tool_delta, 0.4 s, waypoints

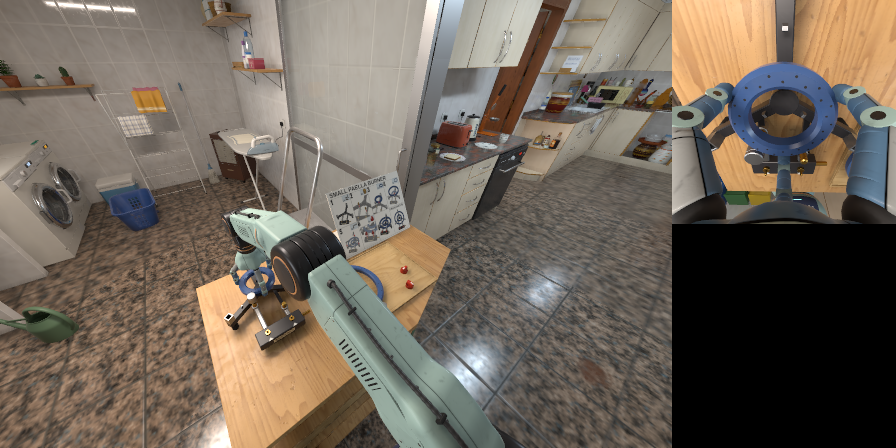R -276 623 517, 0 100 -1, 99 0 11, 115, tips 0 -67 147, 56 33 147, -56 32 147. Base. Camera 713, 0 59 81, 100 0 0

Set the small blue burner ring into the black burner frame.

R501502505500500500485t500513501i482490501m519490501 B500500500
